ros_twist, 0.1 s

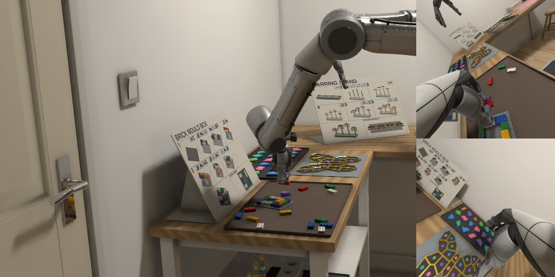R 526 -421 297, 0 0 -100, 100 0 0, 104, tips 9 -10 133, 25 112 135, 7 113 135, -11 113 131. L 648 35 67, -4 -3 -100, 18 98 -3, 2, tips 18 -38 122, 19 -63 123, 7 -47 72, -11 -44 64. Camera 469 1637 528, 24 -95 -19, -97 -23 -6

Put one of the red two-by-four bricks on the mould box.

right_twist: {linear: {x: 0.000, y: 0.000, z: 0.000}, angular: {x: 0.00, y: 0.00, z: 0.00}}
right_gripper: {position: 0.104}
right_thumb: {thumb_x: 0.000, thumb_y: 0.000, thumb_z: 0.000}
right_index: {index_x: 0.000, index_y: 0.000, index_z: 0.000}
right_middle: {middle_x: 0.000, middle_y: 0.000, middle_z: 0.000}
right_ring: {ring_x: 0.000, ring_y: 0.000, ring_z: 0.000}
left_twist: {linear: {x: 0.093, y: 0.135, z: -0.053}, angular: {x: -0.02, y: 0.08, z: -0.45}}
left_gripper: {position: 0.000}
left_thumb: {thumb_x: 0.000, thumb_y: 0.000, thumb_z: 0.000}
left_index: {index_x: 0.000, index_y: 0.000, index_z: 0.000}
left_middle: {middle_x: 0.000, middle_y: 0.000, middle_z: 0.000}
left_ring: {ring_x: 0.000, ring_y: 0.000, ring_z: 0.000}
